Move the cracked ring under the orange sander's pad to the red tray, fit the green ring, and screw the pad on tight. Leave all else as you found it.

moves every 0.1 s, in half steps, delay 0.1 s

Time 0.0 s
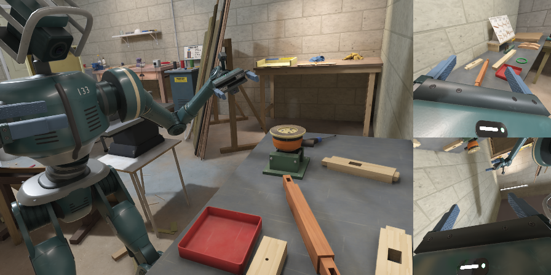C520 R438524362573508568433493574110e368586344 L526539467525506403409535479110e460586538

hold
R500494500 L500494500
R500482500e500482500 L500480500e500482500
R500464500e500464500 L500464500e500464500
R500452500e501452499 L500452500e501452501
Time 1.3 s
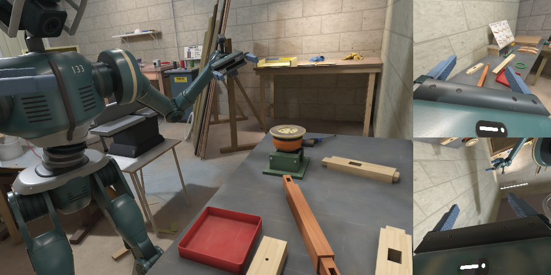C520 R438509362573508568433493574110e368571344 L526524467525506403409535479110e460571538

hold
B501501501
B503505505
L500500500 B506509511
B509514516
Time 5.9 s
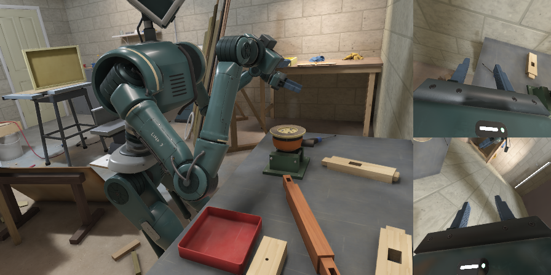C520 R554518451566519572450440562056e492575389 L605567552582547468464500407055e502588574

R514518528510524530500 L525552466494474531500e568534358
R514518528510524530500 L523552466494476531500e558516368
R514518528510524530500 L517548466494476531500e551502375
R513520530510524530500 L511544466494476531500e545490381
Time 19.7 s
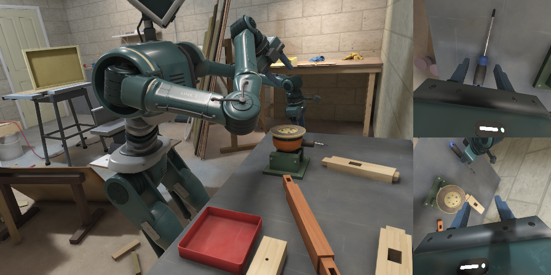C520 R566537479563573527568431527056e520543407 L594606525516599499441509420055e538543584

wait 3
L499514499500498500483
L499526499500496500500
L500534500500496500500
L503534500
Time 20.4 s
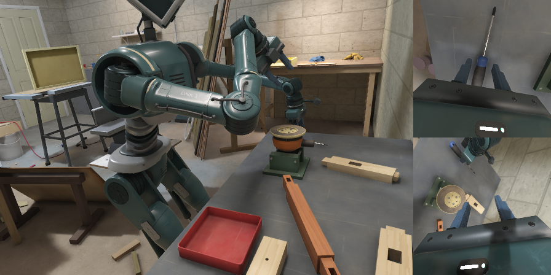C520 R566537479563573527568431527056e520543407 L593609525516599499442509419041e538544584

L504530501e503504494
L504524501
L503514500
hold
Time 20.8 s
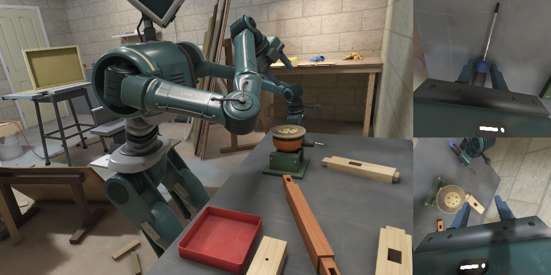C520 R566537479563573527568431527056e520543407 L594615525516599499443509419038e539546582

hold
L500498500500500500462
hold
L501500499
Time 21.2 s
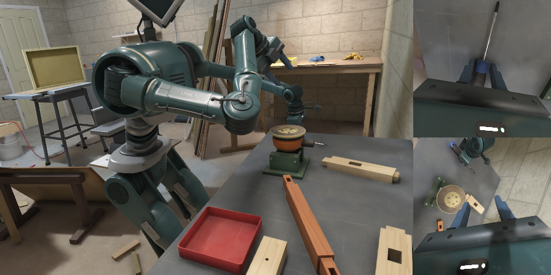C520 R566537479563573527568431527056e520543407 L594615525516599499443509419030e539546582

hold
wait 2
L499498499
L496484499
L494468500
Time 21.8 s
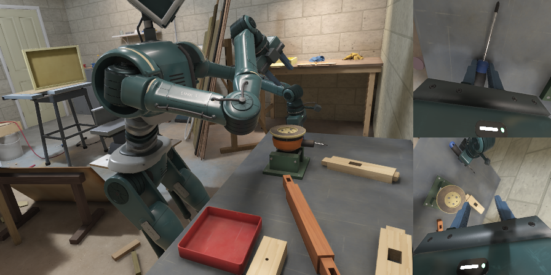C520 R566537479563573527568431527056e520543407 L594615524516599499442509419024e539545583

L496462501
L496468501
L496482501
hold
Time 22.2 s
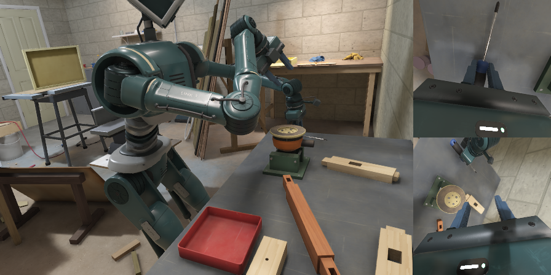C520 R566537479563573527568431527056e520543407 L593609525516599499443509419024e538543584

L500498500
hold
L501496499
L499474496499498501500
L497450492500494506500
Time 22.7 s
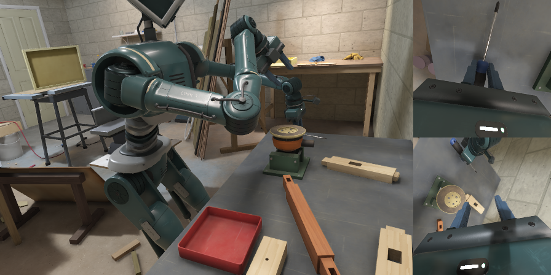C520 R566537479563573527568431527056e520543407 L593608525516599499443509419024e538543584

L493440479501484513500
L487444465503474523500
L486448458503468525500
L484448456503468525500
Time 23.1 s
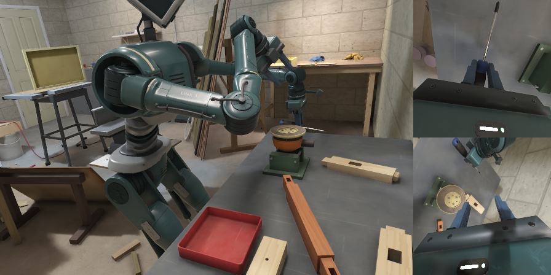C520 R566537479563573527568431527056e520543407 L591596519505600502453504412024e544540577

L483450458503468525500
L484450456503468525500
L484450456503470525500
L486450455503470525500e525470452
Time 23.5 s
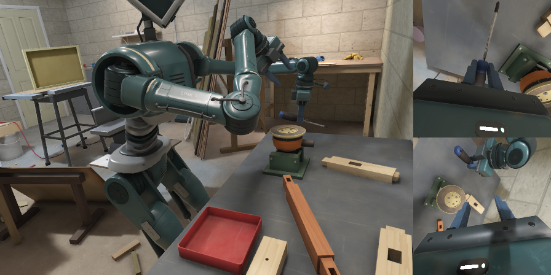C520 R566537479563573527568431527056e520543407 L588585510486599503474499403024e550538567

L484448456503468525500e524456456
L484448456503468525500e523454455
L484448453503470525500e517450458
L484448453503470525500e515452456
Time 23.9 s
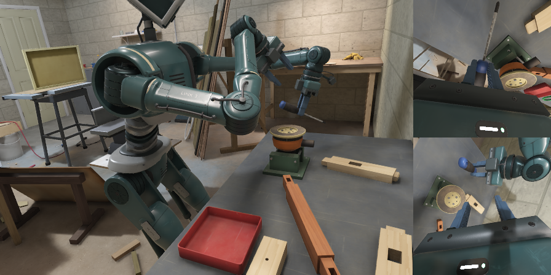C520 R566537479563573527568431527056e520543407 L585576502469595501494499400024e554531560

L487448453503470525500e513456459
Re500498500 L487448453501468527500e508460458
L487450456501470524500e507470462
L489454460501474521500e504486467
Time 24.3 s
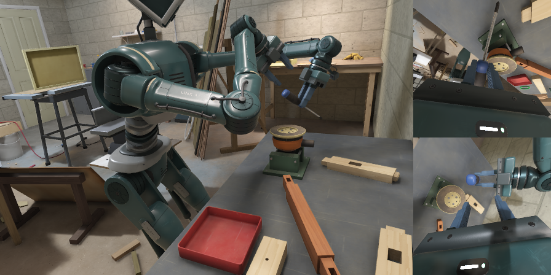C520 R566537479563573527568431527056e520543407 L581564492450587493519503402024e556520549

L491464469501480516500e504490473
L494478480501486513500
L496488490
L499496496500498503500
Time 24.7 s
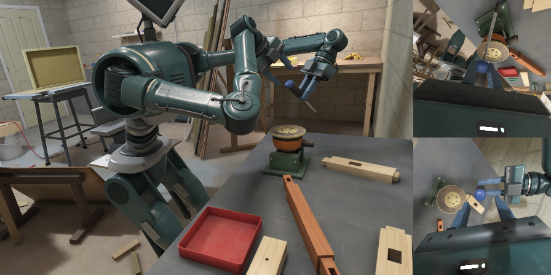C520 R566537479563573527568431527056e520543407 L580557486442581487531507405024e557519545

hold
L500500500
hold
hold
hold
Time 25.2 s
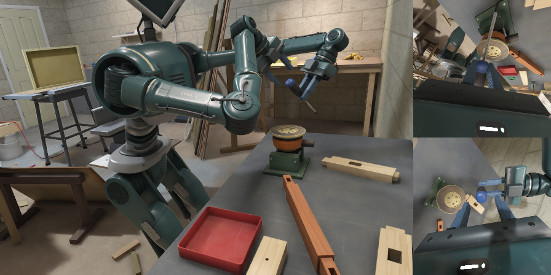C520 R566537479563573527568431527056e520543407 L580557486442581487531507405024e557519544

R504504501504506501500
R508510503508510506500
R513518504513516507500
R517522506514518508500
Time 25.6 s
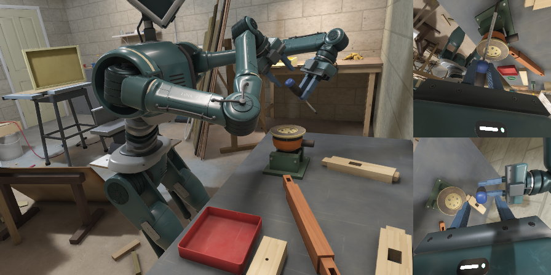C520 R567539480563573527571432519056e520545408 L580557486442581487531507405024e557519544

R524530510510514504500
R530536513504506501500
R534540514
R534538514
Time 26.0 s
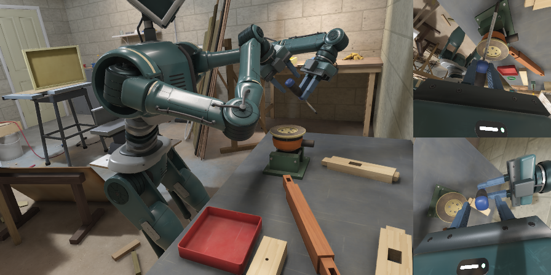C520 R573546482563573526574433511056e519549410 L580557486442581487531507405024e557519544

R528534514
R521526510
R511512506
hold
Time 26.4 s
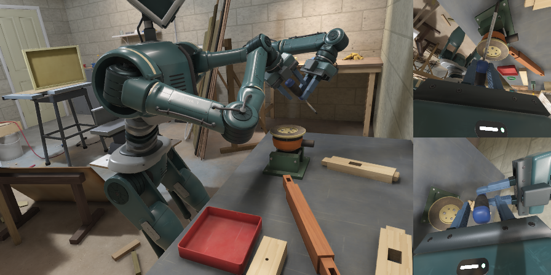C520 R578551484563573526574433511056e519551411 L580557486442581487531507405024e557519544

R500500500
R499500499500500500460
R500500500500500500460
R500500500500500500460
R500500500500500500460
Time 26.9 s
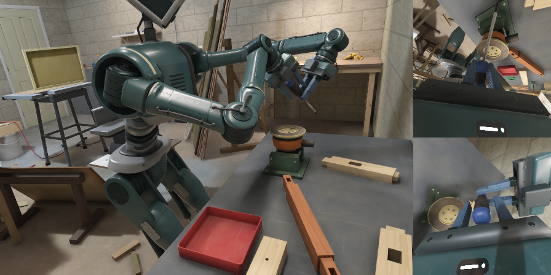C520 R578551484563573526574433511046e519551411 L580557486442581487531507405024e557519544

R500500500500500500463
hold
hold
hold
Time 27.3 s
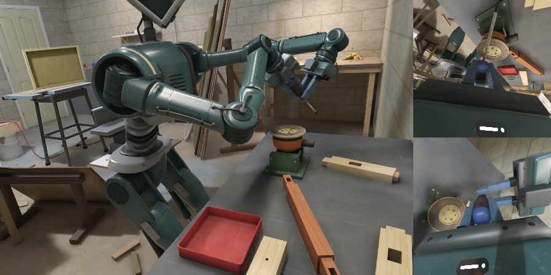C520 R578551484563573526574433511028e519551411 L580557486442581487531507405024e557519544

hold
hold
L500500500500498500522
hold
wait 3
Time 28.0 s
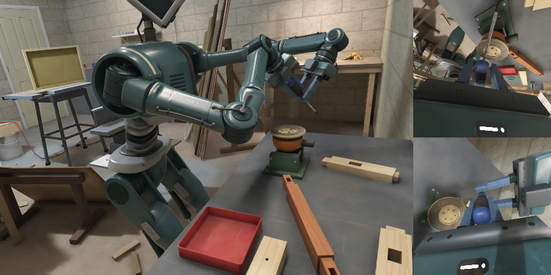C520 R578551484563573526574433511028e519551412 L580557486442581487532507406043e557519545

hold
L507490501
L521470504
L528460517500504494500
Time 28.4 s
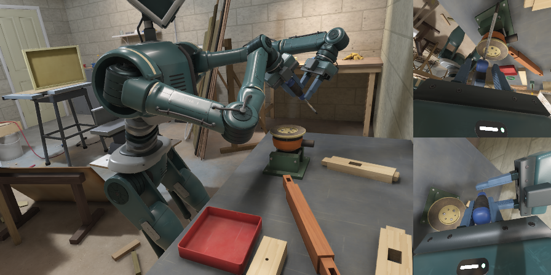C520 R578551484563573526574433511028e519551412 L581555486442581486532507406046e557519544

L530466535500512483500e493460510
R497492497499502504500 L523482551499518473500e490458544
R494478494497506511500 L514498557497520469500e487472566
R493464490496510521500 L507510558497522469500e483488576
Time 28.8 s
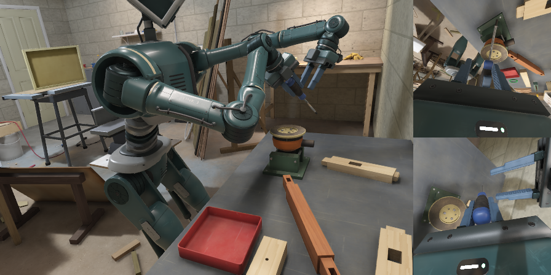C520 R577549484560576524576436510028e519549413 L586550495455589491523502403046e555511550

R493456487493514530500 L506514557499522467500e482492572
R489454486492516534500e523422523 L504516552499522467500
R486458486493516535500e518408510 L502518549499522467500
R486466483493516535500e513410507 L499522547499522467500
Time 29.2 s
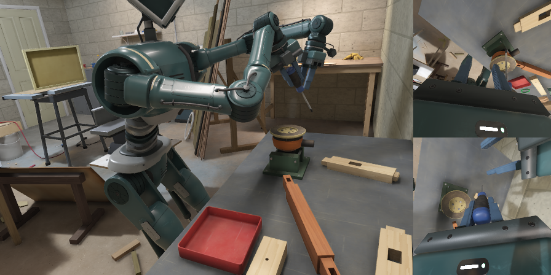C520 R576542481546587516588453505028e523539417 L587553505473596495509497400046e552510561

R486478483490516535500e509418508 L496526544499522467500
R486488486492516534500e504426513 L494528542499522467500
R486494486492516534500e499438510 L492530540499522467500
R486504486492516534500e499452516 L490534535499522467500e461530565
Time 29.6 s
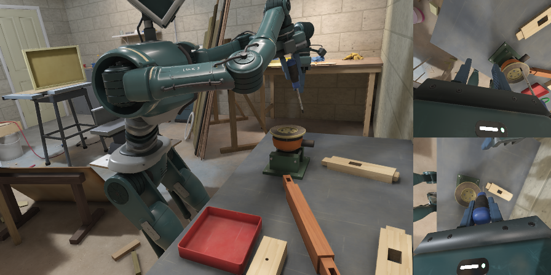C520 R573537478523597507597477496028e525521419 L586558514496600496492496400046e546511576

R487514487493514533500e500466520 L489536534497520469500
R490524490494512525500e499480510 L487538533497520469500
R494532494497508517500e500490503 L487538530499520470500
R497528497497504508500e500496500 L487532521500516475500
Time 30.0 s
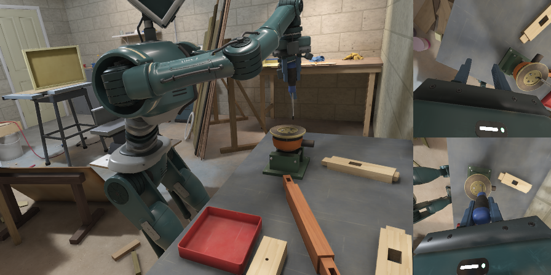C520 R570542476502600501599498487028e524513421 L583567522521597492474498403046e535518592

Re500500500 L490522516499512482500
R501504499 L493514510499508490500
hold
hold
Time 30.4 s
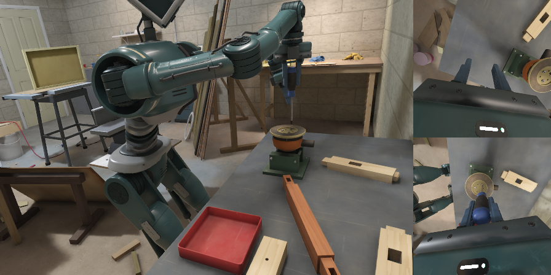C520 R570544475500600500599500486028e524514421 L582570524529595490468500405046e530520596

hold
hold
hold
R497510500
R496520499e499502487
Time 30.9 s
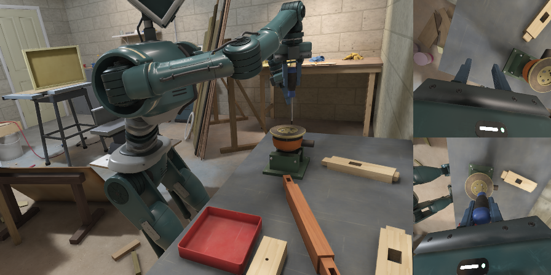C520 R570544475501600500599499486028e524514421 L582570524529595490468500405046e530520596

R497526497e500500489
R499522499501492501500e500494492
R499512501501454501500e496472490
R500506500499412501500e493466493
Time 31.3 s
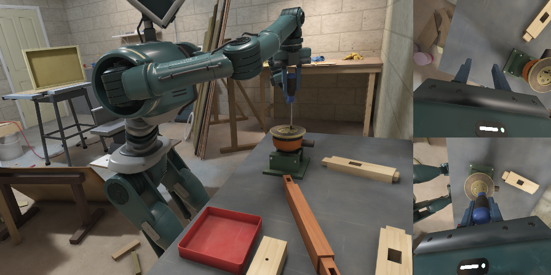C520 R570548475501600500600499498028e524512418 L582570524529595490468500405046e530520596

R499506499499388501500
R499506499499382501500
R499506499500382500500
R499506499500382500500
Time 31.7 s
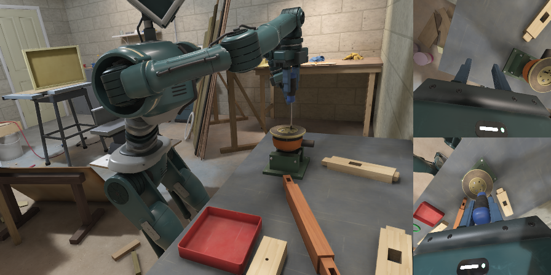C520 R570548475501600500577499564028e523509418 L582570524529595490468500405046e530520596

R499506499499382501500
R500506500499382501500
R500504500499382501500
R500504497499382501500
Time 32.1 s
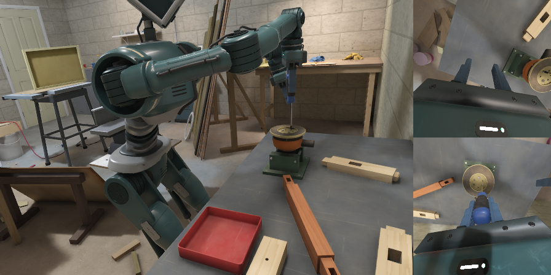C520 R570548475500600500494500600028e524510418 L582570524529595490468500405046e530520596

R500504497500382500500
R501504499500382500500
R500504500497382500500
R500504500497382500500
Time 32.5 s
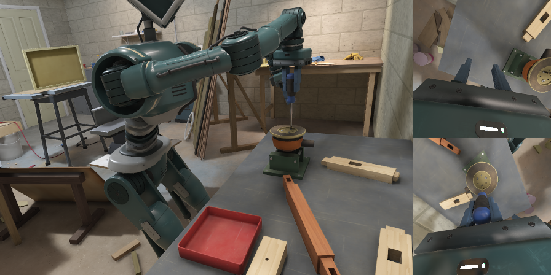C520 R570548474500600501428500570028e524510417 L582570524529595490468500405046e530520596

R500504500497382500500
R501504499499382501500
R503504500499382501500e500496506
R500504500500384500500e497488497
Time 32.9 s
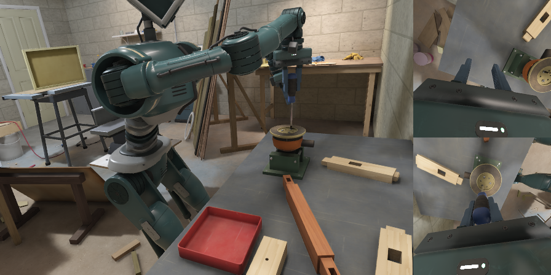C520 R570548475500600501402500483028e524510418 L582570524529595490468500405046e530520596

R500504500499384499500
R500504500499382499500
R501504501497382500500
R501504501497384500500
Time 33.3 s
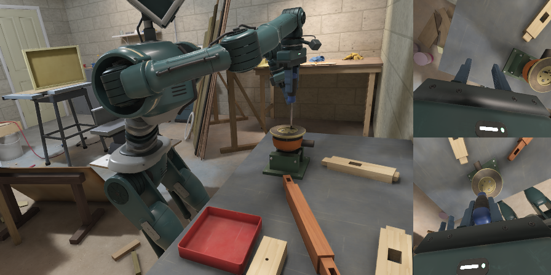C520 R570548475500600501447501415028e523509418 L582570524529595490468500405046e530520596

R500504503499384499500
R500504500500382500500
R500504500500382500500
R500504500500390500500
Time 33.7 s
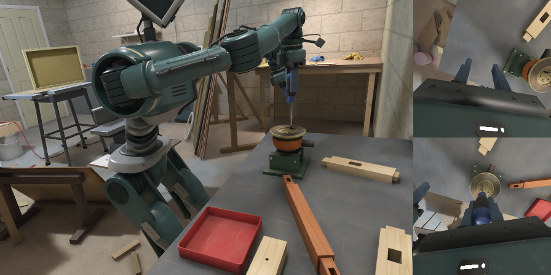C520 R570548475500600501527500404028e524510418 L582570524529595490468500405046e530520596

R499504501500428500500
hold
hold
hold
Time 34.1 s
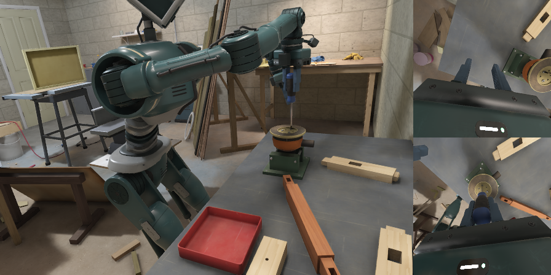C520 R570548475500600500556500417028e524510418 L582570524529595490468500405046e530520596

R500496500
R499488501500508500500
R499488501500546500500
R500494500500588500500
R501498499501612501500
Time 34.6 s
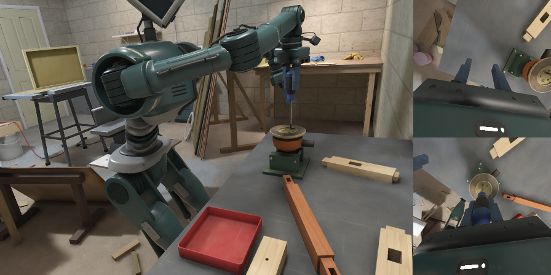C520 R570546475500600500537500407028e523509419 L582570524529595490468500405046e530520596

R501498499501616501500
R501500499501616501500
R501500499500618500500
R500500497500618500500
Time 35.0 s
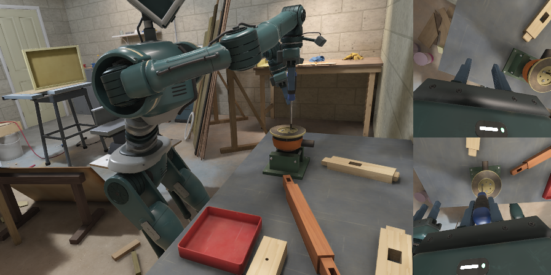C520 R570546475500600500447500415028e523508419 L582570524529595490468500405046e530520596

R500500497500616500500
R499500499501616501500
R500500500501618501500
R500500500501616501500
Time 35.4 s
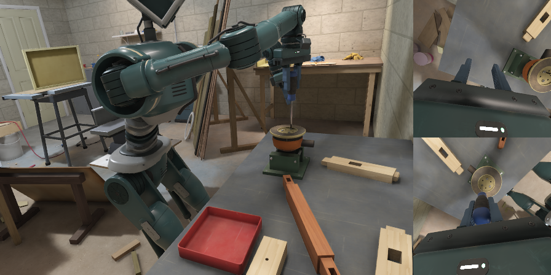C520 R570546475500600500402500482028e523507418 L582570524529595490468500405046e530520596

R499500499500616500500
R499498499500616500500
R497498500500616500500
R499500501501618501500
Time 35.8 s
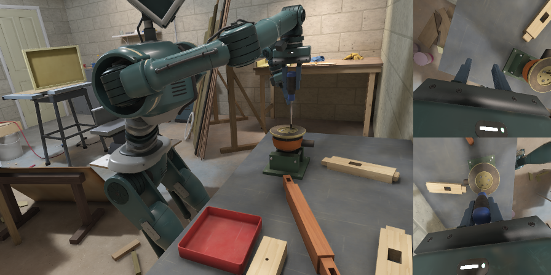C520 R570546474500600500421500561028e523506418 L582570524529595490468500405046e530520596

R499500501501618501500
R500500500500616500500
R500500500499616501500
R499500501500618500500
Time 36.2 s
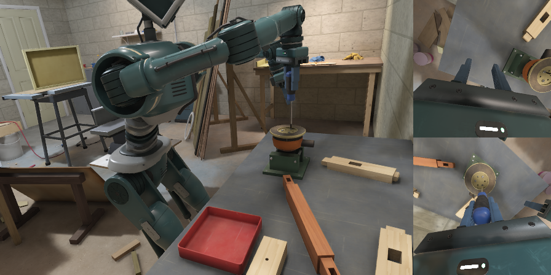C520 R569546475500600500492500600028e522504418 L582570524529595490468500405046e530520596

R499500501500618500500e500500500
R499500501501616501500
R500504500501610501500
R500508500500586500500
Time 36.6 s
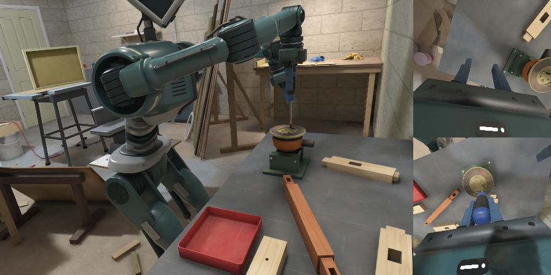C520 R569547475500600500568500574028e522504418 L582570524529595490468500405046e530520596

R500512500500550500500
R500508500500482500500
R499504499499420501500
R499504499499390501500
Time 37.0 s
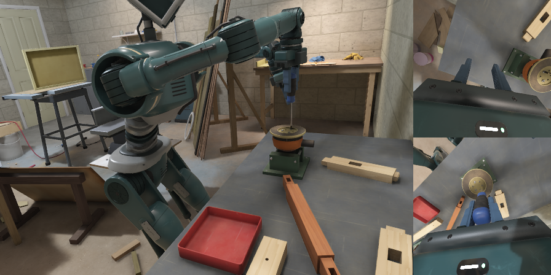C520 R569548475501600500572499570028e522504417 L582570524529595490468500405046e530520596

R499504499499382501500
R499504499499382501500
R500502497499382501500
R500502497499380501500
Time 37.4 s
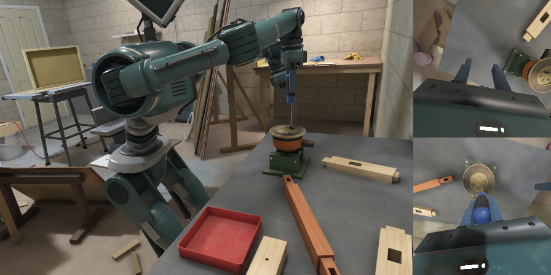C520 R570548475501600500498500600028e523505417 L582570524529595490468500405046e530520596

R500502497499380501500
R500502500499382501500
R500502500499384501500
R500502500499384499500
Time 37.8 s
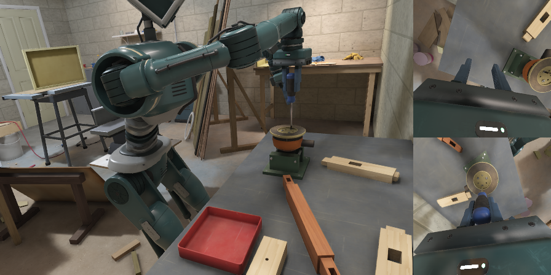C520 R570548475500600500423500564028e523507418 L582570524529595490468500405046e530520596

R500502500500382500500
R500502500499384501500
R501502501499384501500
R500502500500382500500
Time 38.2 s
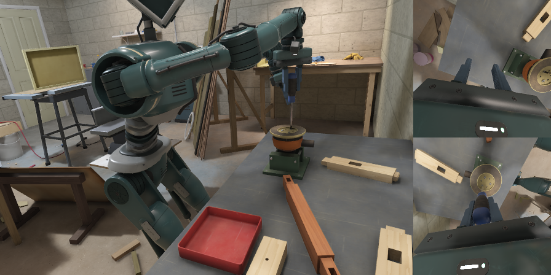C520 R570548475500600500401500486028e523508418 L582570524529595490468500405046e530520596

R499502501500384500500
R499502501500384500500
R500502503497382500500
R499502501499384501500
